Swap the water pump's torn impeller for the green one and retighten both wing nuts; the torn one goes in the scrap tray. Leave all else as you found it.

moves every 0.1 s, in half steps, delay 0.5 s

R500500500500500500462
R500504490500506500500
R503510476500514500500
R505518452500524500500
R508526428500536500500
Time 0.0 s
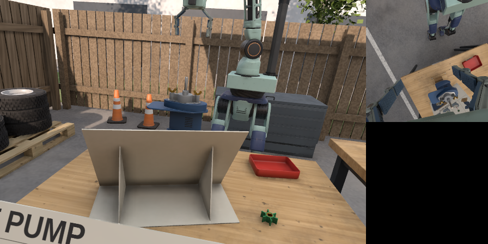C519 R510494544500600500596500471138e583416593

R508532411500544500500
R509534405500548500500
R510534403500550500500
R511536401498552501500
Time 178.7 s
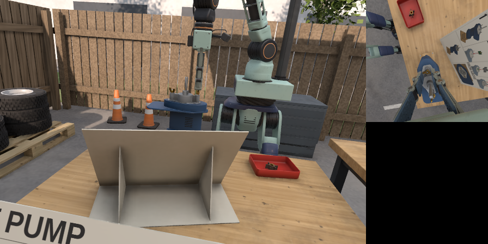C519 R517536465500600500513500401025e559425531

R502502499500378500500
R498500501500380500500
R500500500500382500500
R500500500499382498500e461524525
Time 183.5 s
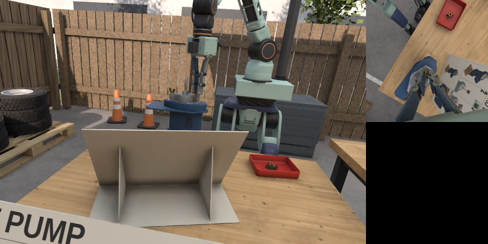C519 R517541465500600500548500412011e556427530

R501502502500620500500
R501502502500620500500e514496485
R501502502502620499500
R501502502503618500500
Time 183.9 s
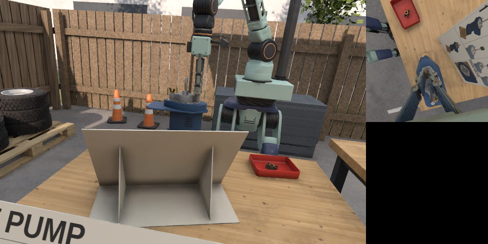C519 R517541465500600500472500404011e559426527

R501502502503620500500
R501502502502594499500
R501502502500546500500e502502499
hold
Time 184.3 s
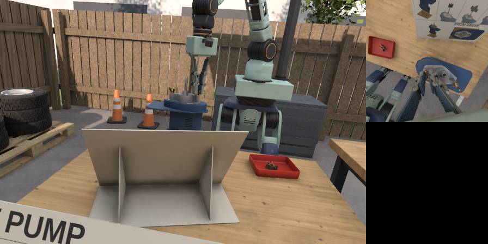C519 R517541465500600499407500462011e563425524

hold
hold
R500502503502498499513
hold
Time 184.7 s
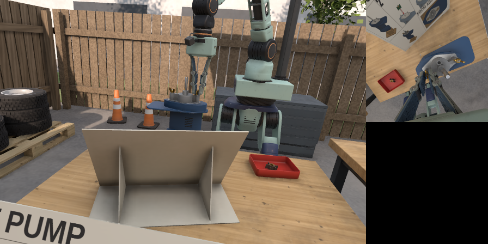C519 R517541465500600500407500537011e567425521

hold
hold
R500492497498492501500
R500478497500478500500
R500472500500454500500
